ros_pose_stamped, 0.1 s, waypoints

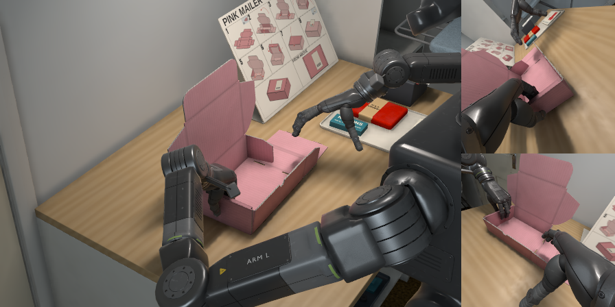R 411 -190 105, -13 40 -91, 92 39 5, 96, tips 15 -29 113, 21 121 114, 4 121 116, -13 122 112, -28 118 92. L 486 91 45, 7 -6 -100, -14 99 -7, 12, tips 15 -34 125, 25 -61 126, 7 -61 126, -10 -38 64, -22 -39 60. Base. Camera -302 944 1044, 54 -60 -59, -75 -67 0
right_pose: {position: {x: 0.4108, y: -0.1900, z: 0.1052}, orientation: {x: -0.533, y: -0.818, z: -0.136, w: 0.166}}
right_gripper: {position: 0.0960}
right_thumb: {thumb_x: 0.0151, thumb_y: -0.0286, thumb_z: 0.1134}
right_index: {index_x: 0.0213, index_y: 0.1212, index_z: 0.1142}
right_middle: {middle_x: 0.0039, middle_y: 0.1215, middle_z: 0.1157}
right_ring: {ring_x: -0.0125, ring_y: 0.1218, ring_z: 0.1122}
right_little: {little_x: -0.0284, little_y: 0.1178, little_z: 0.0916}
left_pose: {position: {x: 0.4856, y: 0.0905, z: 0.0450}, orientation: {x: -0.072, y: 0.996, z: -0.034, w: 0.034}}
left_gripper: {position: 0.0118}
left_thumb: {thumb_x: 0.0151, thumb_y: -0.0341, thumb_z: 0.1247}
left_index: {index_x: 0.0246, index_y: -0.0609, index_z: 0.1260}
left_middle: {middle_x: 0.0065, middle_y: -0.0610, middle_z: 0.1259}
left_ring: {ring_x: -0.0096, ring_y: -0.0383, ring_z: 0.0636}
left_little: {little_x: -0.0215, little_y: -0.0388, little_z: 0.0596}
base: {forward: 0.0000, left: 0.0000, turn_left: 0.000}

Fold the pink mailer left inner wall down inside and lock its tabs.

right_pose: {position: {x: 0.4400, y: -0.1586, z: 0.1080}, orientation: {x: -0.602, y: -0.747, z: -0.178, w: 0.220}}
right_thumb: {thumb_x: 0.0151, thumb_y: -0.0259, thumb_z: 0.1144}
right_index: {index_x: 0.0213, index_y: 0.1196, index_z: 0.1152}
right_middle: {middle_x: 0.0039, middle_y: 0.1204, middle_z: 0.1166}
right_ring: {ring_x: -0.0126, ring_y: 0.1221, ring_z: 0.1119}
right_little: {little_x: -0.0285, little_y: 0.1186, little_z: 0.0913}
left_pose: {position: {x: 0.4803, y: 0.0955, z: 0.0180}, orientation: {x: -0.072, y: 0.997, z: -0.012, w: 0.004}}
left_gripper: {position: 0.0000}
left_thumb: {thumb_x: 0.0153, thumb_y: -0.0336, thumb_z: 0.1245}
left_index: {index_x: 0.0231, index_y: -0.0522, index_z: 0.1229}
left_middle: {middle_x: 0.0060, middle_y: -0.0536, middle_z: 0.1226}
left_ring: {ring_x: -0.0106, ring_y: -0.0443, ring_z: 0.0786}
left_little: {little_x: -0.0209, little_y: -0.0391, little_z: 0.0591}
base: {forward: -0.0001, left: -0.0003, turn_left: 0.000}
